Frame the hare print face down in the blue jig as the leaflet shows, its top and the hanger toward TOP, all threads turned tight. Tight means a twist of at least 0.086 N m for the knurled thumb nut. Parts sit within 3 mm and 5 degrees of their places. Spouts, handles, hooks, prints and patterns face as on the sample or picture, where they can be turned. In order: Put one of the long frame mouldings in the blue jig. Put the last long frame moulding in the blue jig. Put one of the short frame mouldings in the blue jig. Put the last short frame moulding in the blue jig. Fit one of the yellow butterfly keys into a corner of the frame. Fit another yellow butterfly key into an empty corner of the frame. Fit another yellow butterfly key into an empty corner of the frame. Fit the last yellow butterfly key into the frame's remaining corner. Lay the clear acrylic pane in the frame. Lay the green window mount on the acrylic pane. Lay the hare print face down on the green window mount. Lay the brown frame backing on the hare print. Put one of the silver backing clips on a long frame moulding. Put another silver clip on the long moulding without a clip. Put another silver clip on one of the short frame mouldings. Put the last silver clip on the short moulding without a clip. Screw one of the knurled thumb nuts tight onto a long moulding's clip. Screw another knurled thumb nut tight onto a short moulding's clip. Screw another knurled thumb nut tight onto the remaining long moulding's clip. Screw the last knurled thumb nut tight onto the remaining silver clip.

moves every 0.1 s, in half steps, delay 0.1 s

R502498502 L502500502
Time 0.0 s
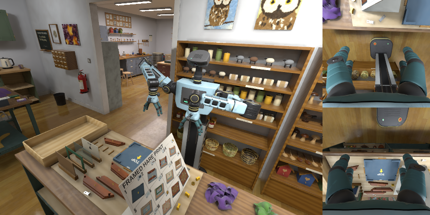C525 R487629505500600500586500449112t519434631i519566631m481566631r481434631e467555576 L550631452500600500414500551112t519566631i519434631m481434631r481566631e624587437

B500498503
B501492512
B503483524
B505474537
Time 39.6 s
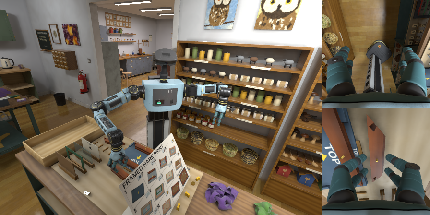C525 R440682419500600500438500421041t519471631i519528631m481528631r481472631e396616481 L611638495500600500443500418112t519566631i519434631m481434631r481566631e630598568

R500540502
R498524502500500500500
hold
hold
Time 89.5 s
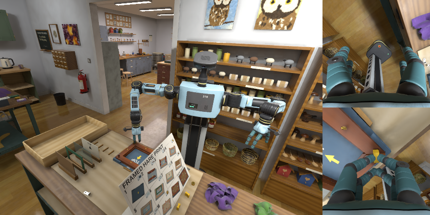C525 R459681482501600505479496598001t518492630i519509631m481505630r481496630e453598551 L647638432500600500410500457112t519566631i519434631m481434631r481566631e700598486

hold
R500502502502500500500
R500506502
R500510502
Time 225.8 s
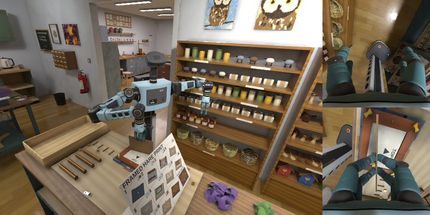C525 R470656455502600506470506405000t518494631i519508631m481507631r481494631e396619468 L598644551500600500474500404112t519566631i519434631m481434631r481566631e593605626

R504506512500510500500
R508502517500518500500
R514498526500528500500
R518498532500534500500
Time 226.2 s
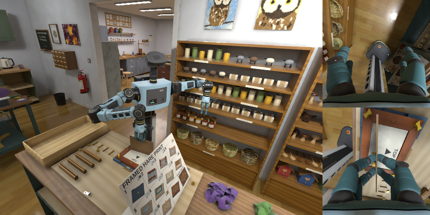C525 R471658456502600506464506407000t518494631i519508631m481507631r481494631e397619468 L598644551500600500474500404112t519566631i519434631m481434631r481566631e593605626

R519498534500532500500
R516498530502524498500
R509500519505512495500
R501502506511504492500
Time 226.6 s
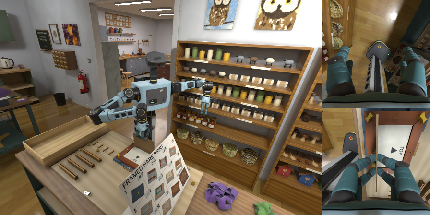C525 R474658461503600505449506414000t518494631i519508631m481507631r481494631e399621467 L598644551500600500474500404112t519566631i519434631m481434631r481566631e593605626

R488504487522502487500
R480508472532500482500
R475510461537500477500
R472512457539500475500
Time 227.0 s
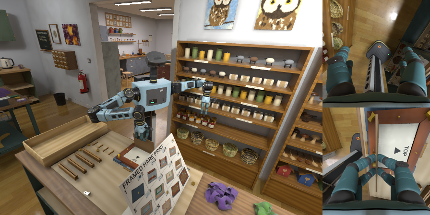C525 R473658460509598515449518416000t518494631i519507630m481507631r481494631e395620469 L598644551500600500474500404112t519566631i519434631m481434631r481566631e593605626

R472516457539500475500
R472518459537502477500
R475518465534500479500
R480516470530500482500
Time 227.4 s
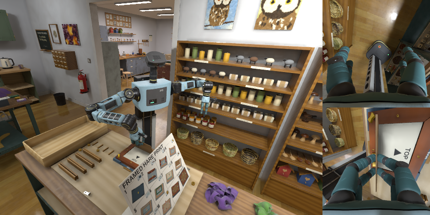C525 R468661453524589539453545424000t518494631i519507630m481507631r481494631e391617472 L598643551500600500474500404112t519566631i519434631m481434631r481566631e593604625

R487512482518500487500
hold
hold
R500498502500500500500
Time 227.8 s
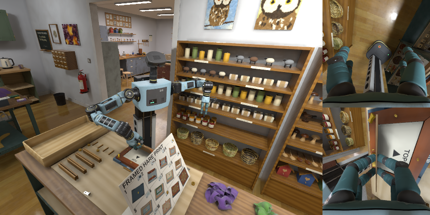C525 R467662449530582548457557430000t518494631i519507630m481507631r481494631e392619472 L598643551500600500474500404112t519566631i519434631m481434631r481566631e593605626

hold
R500498502
R498500502t500508496i500487493m500487493r500511494
R498502502t500499500i500499500m500501500r500501500
R496504499t500498500i500502500m500502500r500498500
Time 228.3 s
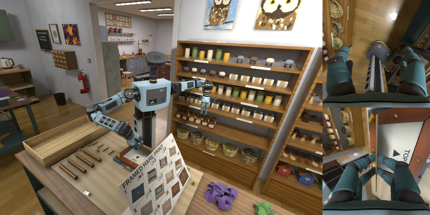C525 R467662450530582548457557430000t518494631i519508630m481507631r481493631e392619472 L598644551500600500474500404112t519566631i519434631m481434631r481566631e593605625

R493506493t500496500i500504500m500504500r500496500
R488508484502500500500t500489500i500510500m500510500r500490500
R485512476t500489500i500511500m500511500r500490500
R480518470504500497500t500493500i500508500m500507500r500493500
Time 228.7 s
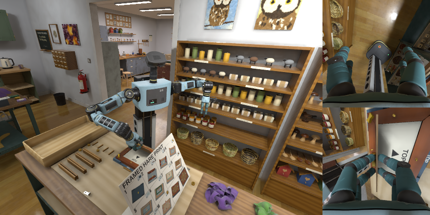C525 R466663448530582548457557430008t518489631i519512631m481512631r481489631e392619472 L598644551500600500474500404112t519566631i519434631m481434631r481566631e593605626

R478528469506500497500t500498500
R478538469508500497500
R480546472
R485548476m500499500
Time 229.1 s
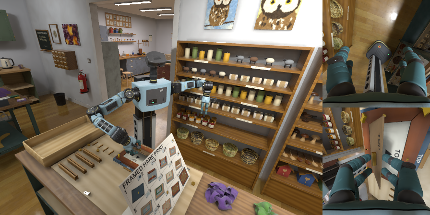C525 R463667443531580551458560432022t518482631i519520631m481519631r481482631e394622471 L598643551500600500474500404112t519566631i519434631m481434631r481566631e593605626

R487546482496500501500
R490542487
R493540493494500503500
R493536493494500503500
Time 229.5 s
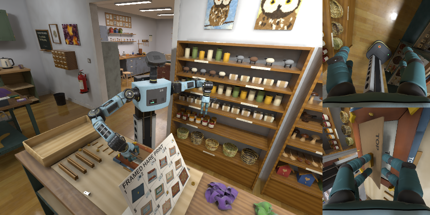C525 R460675439531580551458560432023t518482631i519520631m481520631r481482631e396625471 L598643551500600500474500404112t519566631i519434631m481434631r481566631e593605626

R493530493494500503500m500498499
R493520491
R493510491
R495504493i500498500
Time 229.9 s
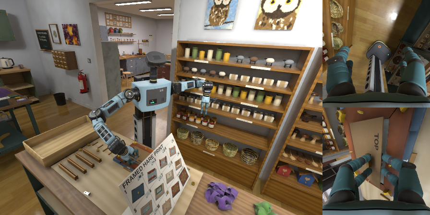C525 R459681438530582549457558430023t518482631i519520631m481519631r481482631e396626471 L598643551500600500474500404112t519566631i519434631m481434631r481566631e593605626

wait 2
Rm500500501
R498498502
hold
R498496502500502500500t500503500i500497500m500497500r500503500
R494486497500504502500t500505498i500494498m500493497r500507498
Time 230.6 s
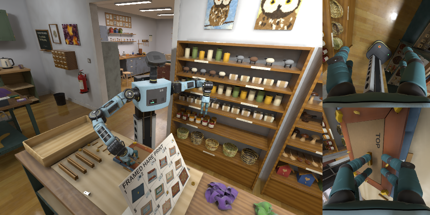C525 R459681437530582549457558430021t518482631i519518631m481518631r481482631e397627471 L598644551500600500474500404112t519566631i519434631m481434631r481566631e593605626

R486474488501512506500t500503500i500497500m500498500r500502500
R467472466504528512500t500504499i500494498m500493498r500506498
R444474443505548520500t500498501i500502501m500502501r500499501
R425482421504564528500t500499501i500501501m500502501
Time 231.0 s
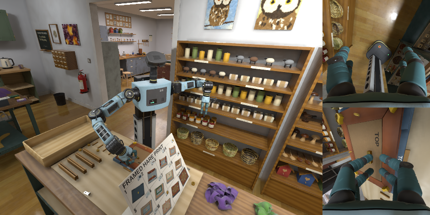C525 R457678435531582548452557433012t518486631i519514630m481514630r481486630e396625471 L598644551500600500474500404112t519566631i519434631m481434631r481566631e593605626

R413486411503572534500m500503501
R408492405499576536500
R406494404497578539500
R406498404493578541500
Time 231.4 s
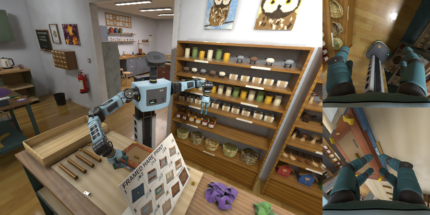C525 R444676421533587537422547459014t518485631i519515631m481515631r481486631e395622470 L598643551500600500474500404112t519566631i519434631m481434631r481566631e593605626

R408500403490578542500
R410504403484576545500
R410506403482572545500
R415508409480568545500
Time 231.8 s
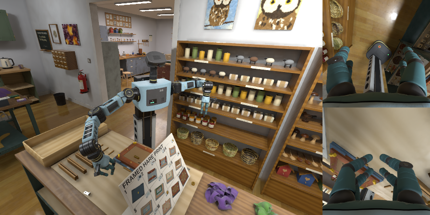C525 R429676404525594521404527497014t518485632i519515631m481515631r481486631e398621468 L598643551500600500474500404112t519566631i519434631m481434631r481566631e593605626

R424510417480560543500
R441510433481548537500
R455508452484534528500
R474504471
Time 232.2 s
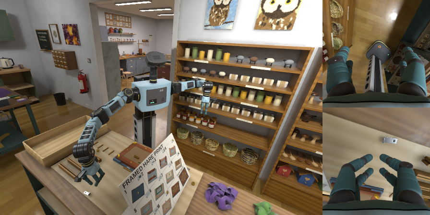C525 R416678390507600505405505530014t518485631i519515631m481515631r481485631e405621463 L598643551500600500474500404112t519566631i519434631m481434631r481566631e593605626

R488502487493508509500
hold
hold
hold
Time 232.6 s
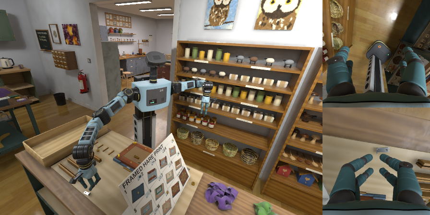C525 R412679386500600501407500538014t518485632i519515631m481515631r481485631e407620462 L598643551500600500474500404112t519566631i519434631m481434631r481566631e593605626

R499512504
R497526505
R497544506
R499552504
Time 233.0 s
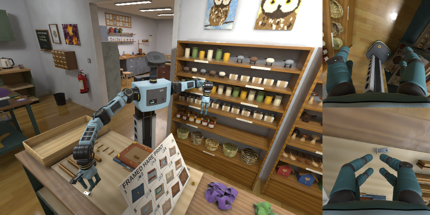C525 R412680386500600500407500538014t518485632i519515631m481515631r481485631e407621462 L598643551500600500474500404112t519566631i519434631m481434631r481566631e593605626

R499550504
R501540504
hold
R499510504
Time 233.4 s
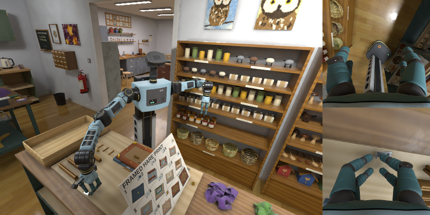C525 R412689386500600500407500538014t518485632i519515631m481515631r481485631e409624462 L598643551500600500474500404112t519566631i519434631m481434631r481566631e593605626

hold
hold
hold
Rt500506499i500496500m500495500r500505500
hold
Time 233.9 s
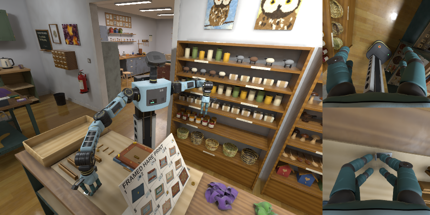C525 R412690386500600500407500538014t518485632i519515631m481515631r481485631e409624462 L598643551500600500474500404112t519566631i519434631m481434631r481566631e593605626

Rt500506500i500495500m500495500r500505500
Rt500504500i500495500m500495500r500505500
Rt500499500m500495500r500505500
R500500502i500496500m500495500r500505500
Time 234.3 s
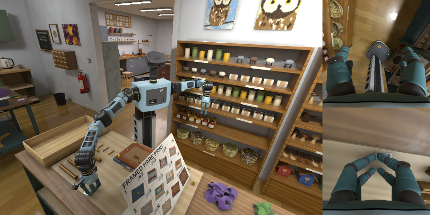C525 R412690386500600500407500537003t518491631i519510631m481510631r481491631e409624462 L598643551500600500474500404112t519566631i519434631m481434631r481566631e593605626

Rt500503499i500498499m500498499r500502499
Rt500507498i500494497m500494497r500506497
Rt500510496i500490495m500490494r500511494
Rt500509496i500488494m500489494r500512494
R500496502
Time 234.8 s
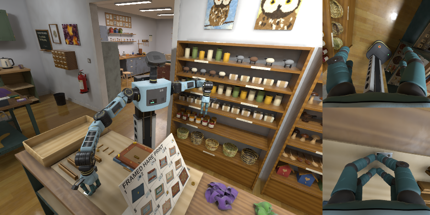C525 R412690386500600500407500538000t518492631i519508630m481506630r481494630e409624462 L598644551500600500474500404112t519566631i519434631m481434631r481566631e593605626

R501482504t500508497
R506466511498494500500
R521460537498476500500
R540460569500456500500
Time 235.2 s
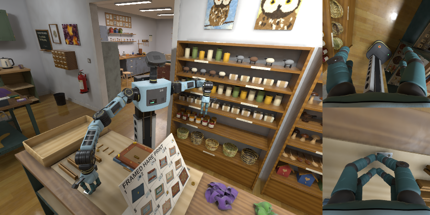C525 R412687387500600500407500536000t518493631i519508630m481506630r481494630e407623463 L598643551500600500474500404112t519566631i519434631m481434631r481566631e593605626

R560466597500436500500
R570468616502426500500
R577470623502420500500
R581472624504418497500
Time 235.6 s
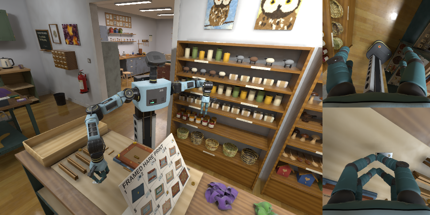C525 R421682401499600498400499503000t518493631i519508630m481506630r481494630e393618471 L598643551500600500474500404112t519566631i519434631m481434631r481566631e593605626

R583472624504418497500
R583474622504418497500
R585476620504418499500
R588478615504418499500
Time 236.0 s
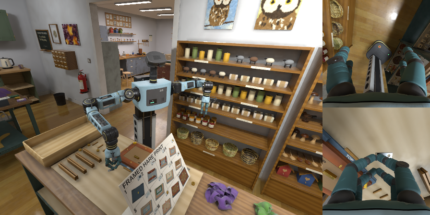C525 R435677421499600498409499458000t518493631i519508630m481506630r481494630e385609477 L598644551500600500474500404112t519566631i519434631m481434631r481566631e593604625

R589486607502422500500
R585496593502428498500
R568506573502442498500
R549512552502458498500
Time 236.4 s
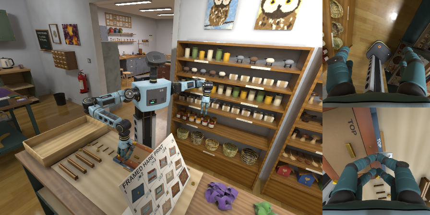C525 R449675438499600499435499424000t518493631i519508630m481506630r481494630e385608478 L598644551500600500474500404112t519566631i519434631m481434631r481566631e593604625

R526510531502476500500
hold
hold
hold
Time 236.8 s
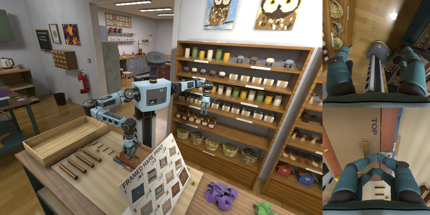C525 R454677443500600500447500415000t518493631i519508630m481506630r481494630e386611476 L598644551500600500474500404112t519566631i519434631m481434631r481566631e593605625

hold
R506506499
R512512496
R512516496
R506516497
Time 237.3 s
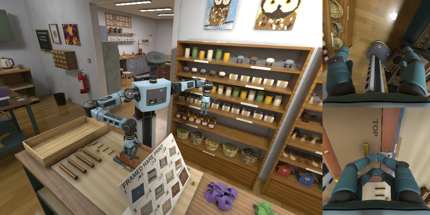C525 R455678442500600500447500415000t518493631i519508630m481506630r481494630e387613476 L598643551500600500474500404112t519566631i519434631m481434631r481566631e593605625

R502516500
R500516500
R498518502
R498518502
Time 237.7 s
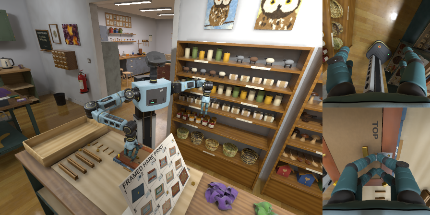C525 R456681442500600500447500415000t518493631i519508630m481506630r481494630e388615475 L598643551500600500474500404112t519566631i519434631m481434631r481566631e593605626

R498514502
hold
hold
hold
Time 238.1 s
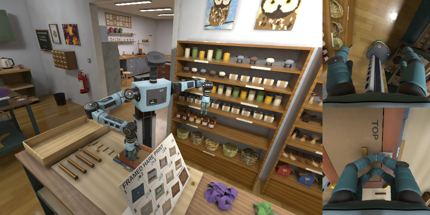C525 R456683442500600500447500415000t518493631i519508630m481506630r481494630e388615475 L598644551500600500474500404112t519566631i519434631m481434631r481566631e593605625

Rt500506497i500492496m500492496r500508496
Rt500502499i500497499m500497499r500503499
Rt500499500i500501500m500501500r500499500
Rt500497500i500503500m500503500r500497500
Rt500495500i500505500m500505500r500495500
hold
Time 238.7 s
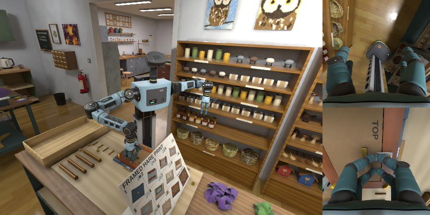C525 R456683442500600500447500415002t518491631i519509631m481507630r481493631e388615475 L598644551500600500474500404112t519566631i519434631m481434631r481566631e593605625

Ri500502500
Rt500497501i500501500
Rt500497501
R500496502t500496501
R500490502
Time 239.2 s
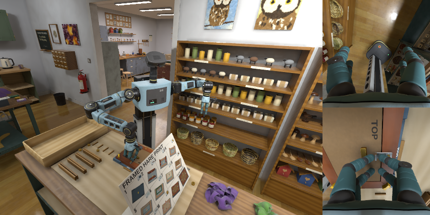C525 R456683442500600500447500415008t518489630i519513630m481512630r481489631e388615475 L598643551500600500474500404112t519566631i519434631m481434631r481566631e593605625

R500478502i500499500
R500464502
R498448502r500499500
R498440502t500501500i500501500m500501500r500498500
